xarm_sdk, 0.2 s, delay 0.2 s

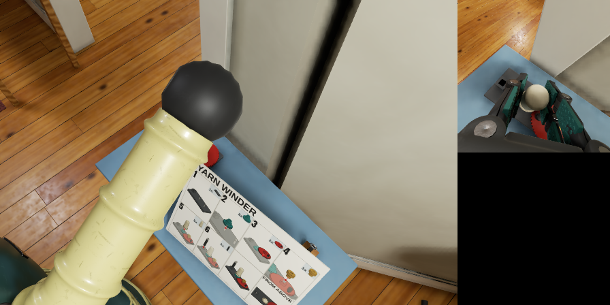R 749 -1 92, 60 9 -80, 17 -99 1, 33. Camera 298 -434 1167, 38 24 -89, 59 -80 4
arm.set_servo_cartesian([749.0, -1.4, 91.9, 179.2, -37.3, 10.3])
arm.set_gripper_position(250)

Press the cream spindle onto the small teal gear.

arm.set_servo_cartesian([749.3, -1.6, 82.0, 179.2, -37.3, 10.4])
arm.set_gripper_position(135)
